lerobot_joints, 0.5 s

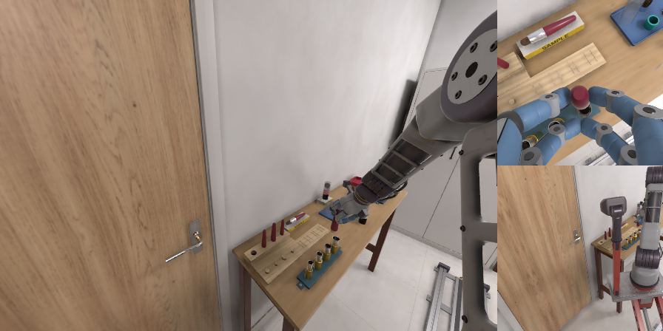R joints 22 25 111 40 23 25, 846 -173 190, 48 8 -87, 15 -99 0, 14, tips 18 -15 146, 18 15 146, -18 6 145, -18 -6 145. Torso joints 463. Base. Camera 279 191 617, 94 1 -34, 1 -100 0
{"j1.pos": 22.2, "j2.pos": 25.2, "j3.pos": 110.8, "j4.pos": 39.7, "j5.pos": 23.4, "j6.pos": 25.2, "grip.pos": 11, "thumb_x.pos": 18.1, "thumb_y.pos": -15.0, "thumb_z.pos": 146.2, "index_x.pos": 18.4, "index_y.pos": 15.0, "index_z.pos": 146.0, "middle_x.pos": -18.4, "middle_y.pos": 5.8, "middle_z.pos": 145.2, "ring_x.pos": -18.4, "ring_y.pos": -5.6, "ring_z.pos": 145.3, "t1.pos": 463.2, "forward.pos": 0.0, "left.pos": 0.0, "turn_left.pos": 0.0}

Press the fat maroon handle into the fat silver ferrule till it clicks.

{"j1.pos": 22.8, "j2.pos": 26.6, "j3.pos": 110.9, "j4.pos": 42.0, "j5.pos": 22.2, "j6.pos": 22.9, "grip.pos": 0, "thumb_x.pos": 18.2, "thumb_y.pos": -6.2, "thumb_z.pos": 142.8, "index_x.pos": 18.4, "index_y.pos": 2.2, "index_z.pos": 140.8, "middle_x.pos": -18.4, "middle_y.pos": -4.0, "middle_z.pos": 140.2, "ring_x.pos": -18.4, "ring_y.pos": 4.5, "ring_z.pos": 140.4, "t1.pos": 463.2, "forward.pos": 0.1, "left.pos": -0.2, "turn_left.pos": 0.0}
